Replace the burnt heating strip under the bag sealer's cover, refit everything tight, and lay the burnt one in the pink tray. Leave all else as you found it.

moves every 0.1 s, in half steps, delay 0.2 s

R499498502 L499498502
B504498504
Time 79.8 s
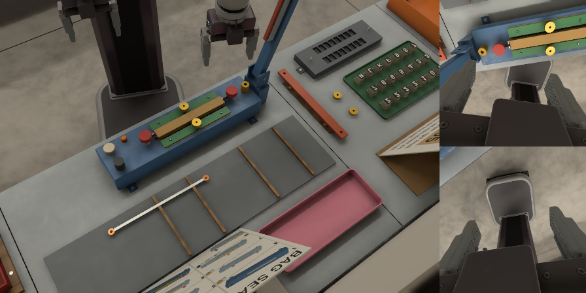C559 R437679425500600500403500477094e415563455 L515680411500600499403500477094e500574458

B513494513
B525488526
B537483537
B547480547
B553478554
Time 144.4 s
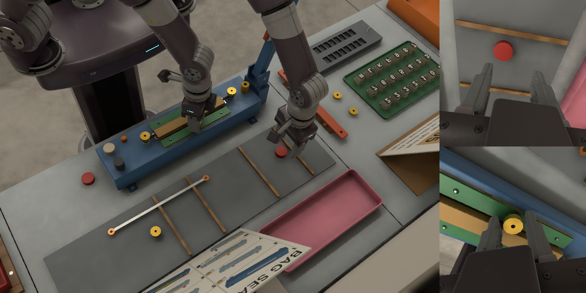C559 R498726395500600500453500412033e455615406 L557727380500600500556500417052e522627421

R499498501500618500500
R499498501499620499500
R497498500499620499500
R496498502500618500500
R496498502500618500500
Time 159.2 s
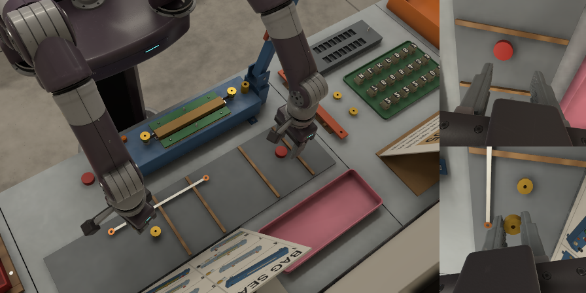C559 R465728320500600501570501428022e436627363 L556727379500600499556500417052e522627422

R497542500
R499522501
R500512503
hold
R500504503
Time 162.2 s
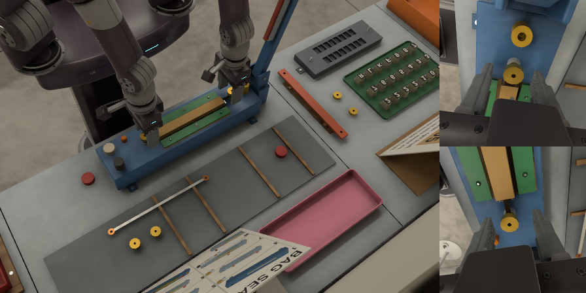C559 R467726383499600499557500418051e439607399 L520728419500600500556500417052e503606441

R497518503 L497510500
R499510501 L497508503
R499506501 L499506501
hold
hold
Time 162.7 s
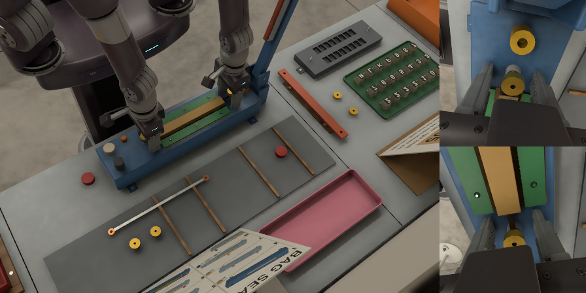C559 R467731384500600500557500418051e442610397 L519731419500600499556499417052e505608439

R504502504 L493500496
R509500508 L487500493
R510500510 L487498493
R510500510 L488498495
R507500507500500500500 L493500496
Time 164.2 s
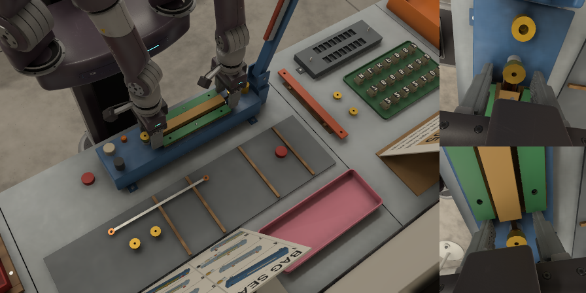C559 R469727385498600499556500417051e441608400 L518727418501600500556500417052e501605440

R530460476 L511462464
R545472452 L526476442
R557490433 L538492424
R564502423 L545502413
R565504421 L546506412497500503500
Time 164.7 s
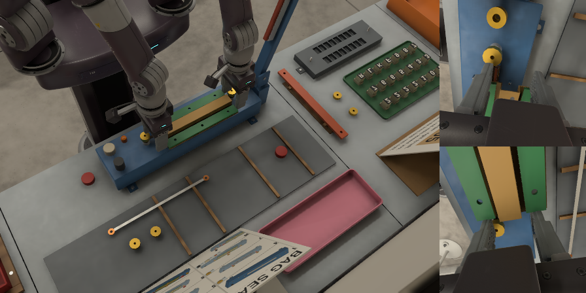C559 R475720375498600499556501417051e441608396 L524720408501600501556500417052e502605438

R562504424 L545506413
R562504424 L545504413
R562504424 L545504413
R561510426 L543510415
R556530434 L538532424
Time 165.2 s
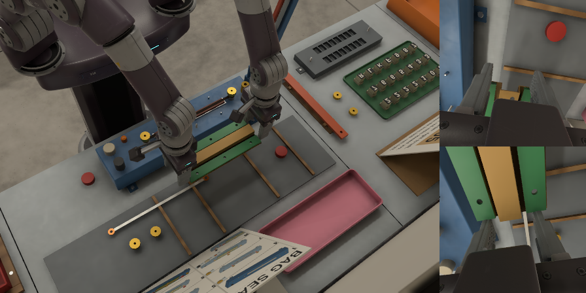C559 R490723353497600500556501417051e450619384 L539722386501600502556501417052e511616425

R545552449 L527552438
R530566473 L511566461
R515568495 L498568485
R509552505 L491554495
R507532507 L490534496
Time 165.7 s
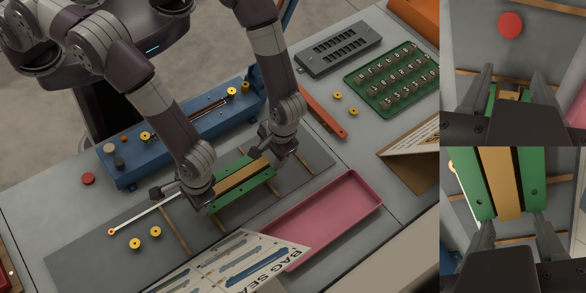C559 R498738340497600500556501417051e457637375 L547737373501600502556501417052e517632415

R509516505 L491518495
R509508505 L491510495
R509506505
hold
R509504505
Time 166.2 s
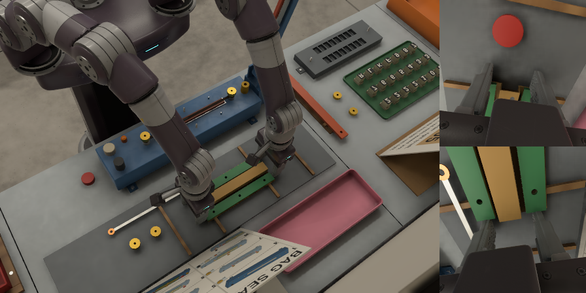C559 R498742340498600499556500417051e457640374 L546742373501600501556500417052e518636414

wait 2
R503500503 L494502497
R500498500 L500498500
R493494496 L506494505
R487488493 L510488510
R487472496 L506472508
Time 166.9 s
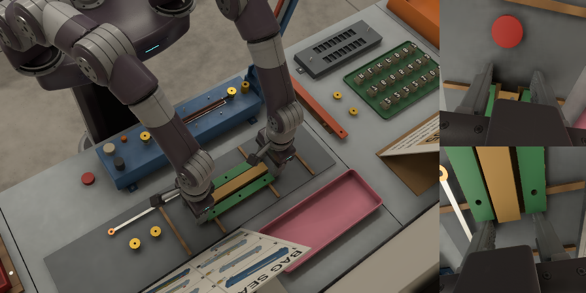C559 R498742340499600500556500417051e457640374 L547742374500600500556500417052e519636415

R492456500500508500500 L502456507500506500500
R490442507500542500500 L495442512500542500500
R485432519500580500485 L487432520499580501484
R474430536500598500500 L476430538499598501500
R464432551500602500500 L467432554500602500500
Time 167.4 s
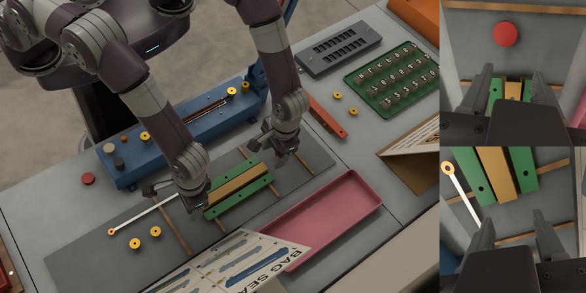C559 R495730341500600500529500404039e453629376 L547730377500600499528499404043e517626419

R454444564500602500500 L459446568501602501500
R448460571501602501500 L452462575501602501500
R445474577501602501500 L451472580501602501500
R444480579501602501500 L449478581501602501500
R442482580501600501500 L448482583501602501500
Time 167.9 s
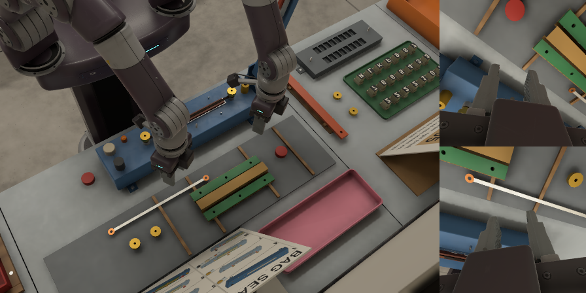C559 R483717358500600499438500421036e443611388 L537717395500600499438499422036e508609433

R444486579501600501500 L448488583501602501500
R445498577501602501500 L449498581501602501500
R450506568501602501500 L455506572501602501500
R462510552500602500500 L465510555501602501500
R473510535500596500500 L476510538501596501500
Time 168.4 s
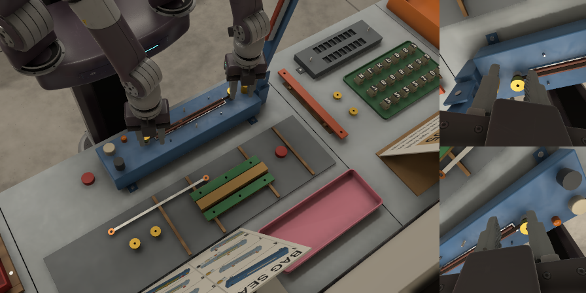C559 R469716378500600500400500504036e434603399 L524716416500600499400500505036e500600446

R485508519503560500500 L488506519500560500500
hold
R499500501500504500500
hold
hold
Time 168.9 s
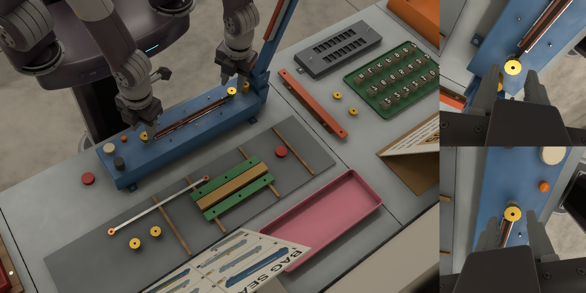C559 R466717383500600500413500548036e433602401 L521717421500600500413500549036e499600448

R497514500 L499514501
R497528500500498500500 L497530500
R500532500 L497532500
R500528500 L500526500
R497518500 L499518501
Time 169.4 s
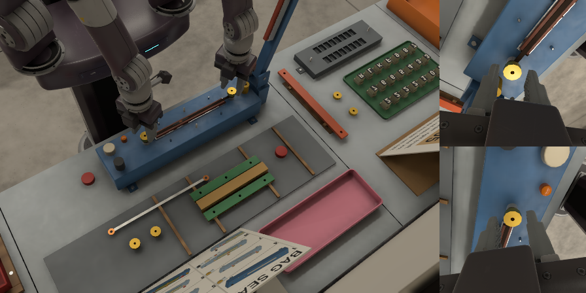C559 R466722383500600500412500548036e436605400 L521722421500600500413500548036e502603444

R496508502499500499463 L499508501500500500464
hold
hold
hold
R499498501500492500500 L500498500499492499500
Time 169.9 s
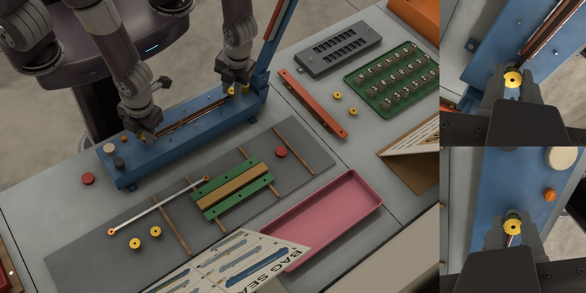C559 R466725382500600500412500548022e437606399 L521725421499600500413499549023e503605443

R499498501500450500500 L500498500500450497500
R499498501501406501500 L500498500501404499500
R499498501501384501500 L500498500501382499500
R499498501501380501500 L500498500501380499500
R499498501501382501500 L500498500501380499500
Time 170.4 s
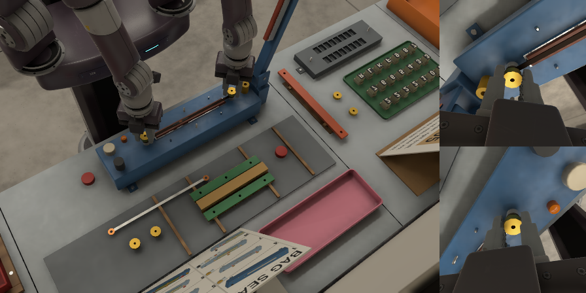C559 R466725382500600500400500492022e437606399 L521725421500600501400500493023e503605443

R499498501501382501500 L500498500500380497500
R497498503501382501500 L500498500500382497500
R496498502500380500500 L500498500500382497500
R497498500501382501500 L500498500501382499500
R497498500501382501500 L500498500501380499500
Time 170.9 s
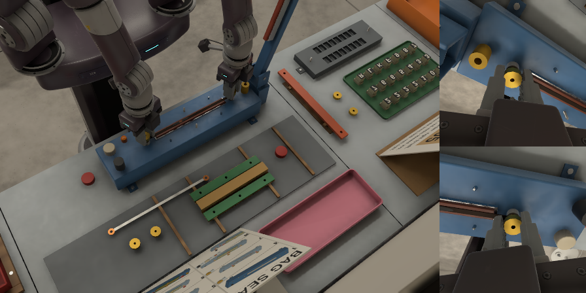C559 R466725383500600500463500407022e437606399 L521725421499600500462500407023e503604443

R497498500500382500500 L500498500501382499500
R497498500500380500500 L500498500501382499500
R497498500501380501500 L500498500501380499500
R497498500501380501500 L500498500501380499500
R497498500501382501500 L500498500501382499500
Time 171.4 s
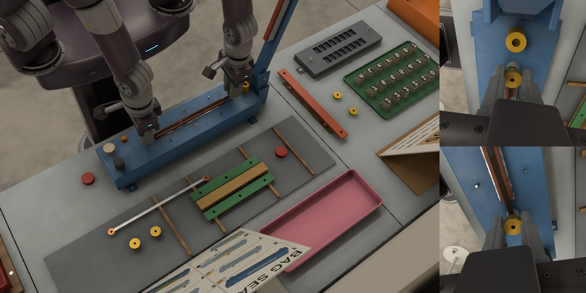C559 R466725383500600500567500426022e437606399 L521725421499600499567500426023e503604443

R497498500500382500500 L500498500501382499500
R499498499500382500500 L500498500501382499500
R499498499501390501500 L500498500501390499500
R499498499500430500500 L500498500501432499500
L500498500501476499500
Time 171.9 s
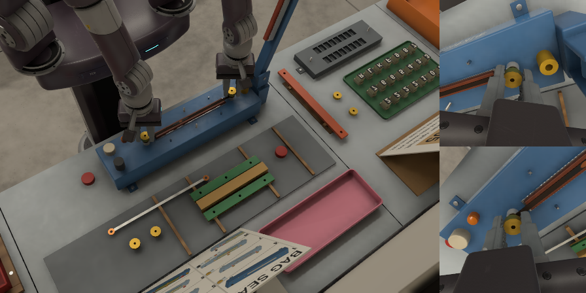C559 R466725383500600500597500525022e437606399 L521725421500600499597500525023e503604443

R499498499500496500500
hold
hold
R499498499500550500511 L500498500500550500511
R499498499500600500500 L500498500500598500500
R499498499500620500500 L500498500500618500500
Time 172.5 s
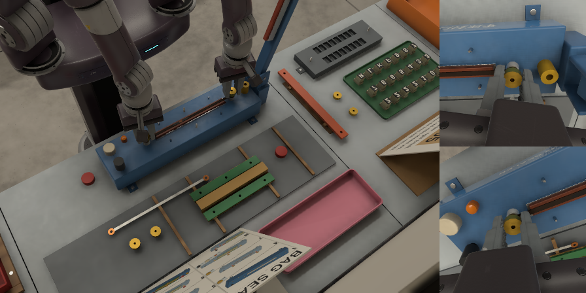C559 R466725383500600500595500532022e437606399 L521725421500600499595500531023e503604443

R499500501500620500500 L500498500500620500500
R499500501499618501500 L500498500500622500500
R499500501499618501500 L499498501499622501500
R499498501500620500500 L497500503499620501500
R499498501500620500500 L497500503500620500500
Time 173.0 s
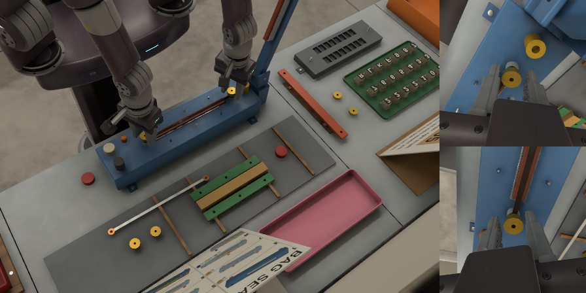C559 R466725382500600500572500430033e438606398 L521725420500600500571500430034e503604443

R499498501500618500500 L497498500500618500500
R499498501500618500500 L497498500499618501500
R497498500500618500500 L499498501499618501500
R499500501499620501500 L499498501500620500500
R499500501499620501500 L499498501500620500500
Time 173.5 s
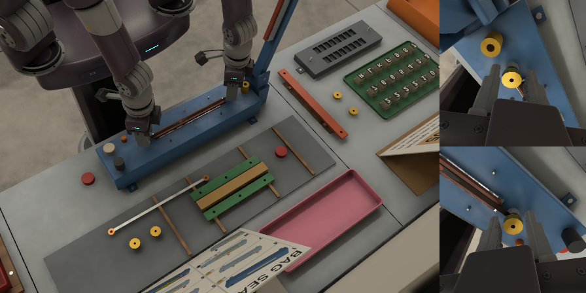C559 R466725383500600501469500405033e437606398 L521725420499600500469499405034e503604443

R499498501499618499500 L499498501500618500500
R499498501499618499500 L499498501500618500500
R499498501500618500500 L499498501500618500500
R499498501500618500500 L499498501500618500500
R497498500500610500466 L499498501499610501466
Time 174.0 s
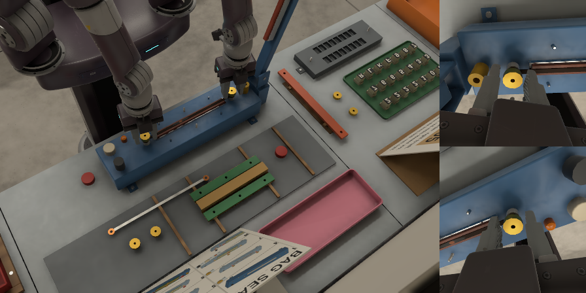C559 R466725383500600500401500486033e438606398 L521725420500600500401500486034e503604442

R497498500500570500500 L499500501500570500500
L499500501500526500500
hold
R499498501500492500500 L499500499500490500500
R499498501500450500500 L499498499500448500500
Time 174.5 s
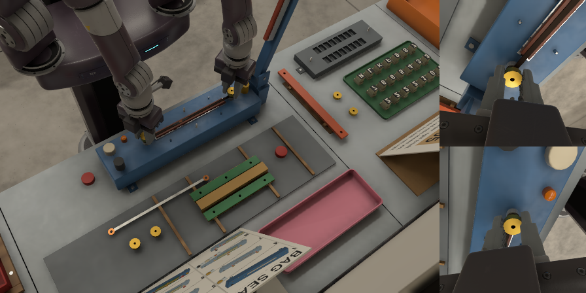C559 R466725382500600500412500548022e438606398 L521725421500600500413500549023e503604442

R499498501500406500500 L499498499501406499500
R499498501500384500500 L499498499501384499500
R499498501500382500500 L499498499500380500500
R499498501500382500500 L499498499499378499500
R499498501500382500500 L499498499500380497500
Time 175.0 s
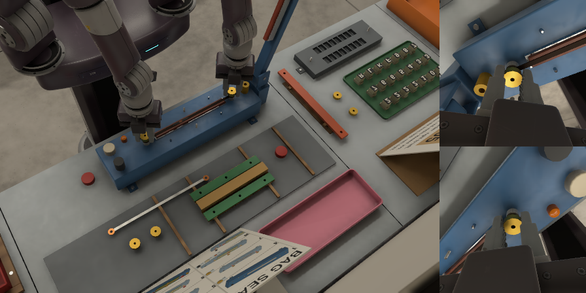C559 R466725383500600500402500481022e438606398 L521725421500600501402500483023e503604442

R499498501500382500500 L500498500501380499500
R499498501501382501500 L500498500501378499500
R499498501501380501500 L500498500500378497500
R499498501500380500500 L500498500500380497500
R497498500501382499500 L500498500501380499500
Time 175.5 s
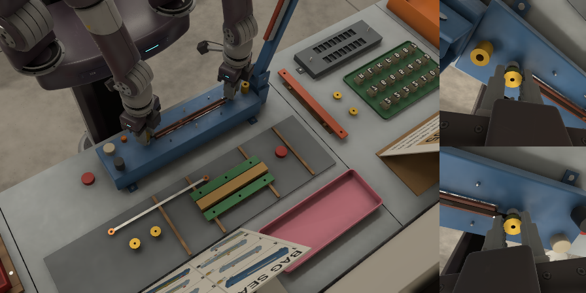C559 R466725383500600500474500404022e438606398 L521725421499600500473500404023e503604442

R497498500501382499500 L500498500501380499500
R497498500500382500500 L500498500501382499500
R497498500500380500500 L500498500501382499500
R499498501500380500500 L499498501503380500500
R499498501500382500500 L499498501503380500500e497502500
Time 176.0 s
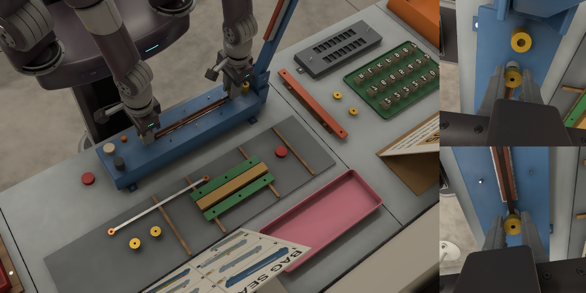C559 R466725383500600500575500433022e438606398 L521725420499600499574500433023e503604443

R499498501500382500500 L499498501503382500500
R499498501500388500500 L499498501503390500500
R499498501500430500500 L499498501501430499500
R499498501500476500500 L499498501501474499500
R499498501500496500500
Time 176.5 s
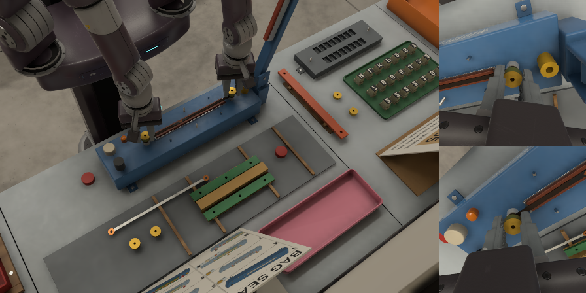C559 R466725383500600500595500531022e437606399 L521725420500600499595500530023e503604443

L499498501500500500500
hold
hold
R499498501500550500511 L499498501500550500511
R499498499500600500500 L499498501500600500500
R497500500500618500500 L499500501500618500500
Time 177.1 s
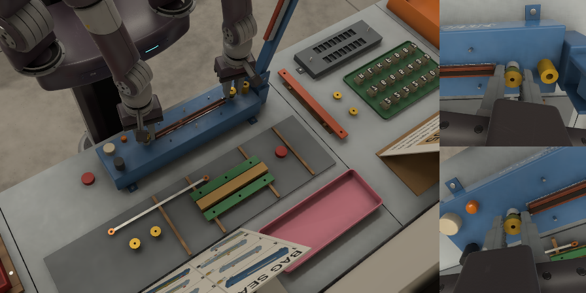C559 R466725383500600500595500531023e437606399 L521725420500600500595500531024e503604443

R499500501500618500500 L499500501499618501500
R499498501500618500500 L499498501499618501500
R499498501500618500500 L499498501499618501500
R497498500500620500500 L497498500500620500500
R497500500500618500500 L497498500500618500500
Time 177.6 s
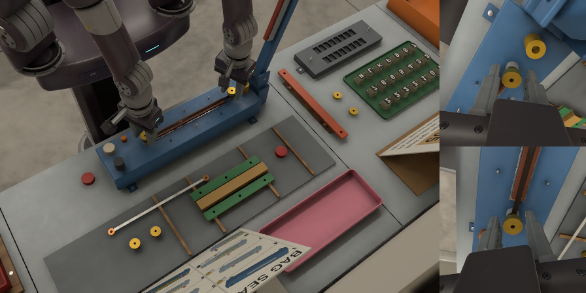C559 R466725382500600500572500430033e437606399 L521725420500600500571500430034e503604443

R499498501500618500500 L499498501500618500500
R499498501500618500500 L499498501499618501500
R499498501500620500500 L499498501499620501500
R499500501500618500500 L499498501500618500500
R499498501500618500500 L499500501500618500500
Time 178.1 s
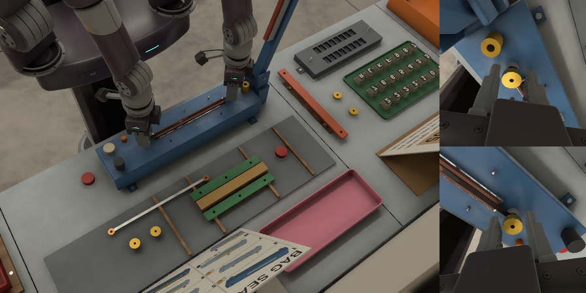C559 R466725382500600500469500405033e437606398 L521725420500600500468500405034e503604443

R499498501500618500500 L499500501500618500500
R499498501500620500500 L499498501500620500500
R499500501500618500500 L497498503499618501500
R497498500500618500500 L497498503499618501500
R497498500500610500466 L499498501500610500466
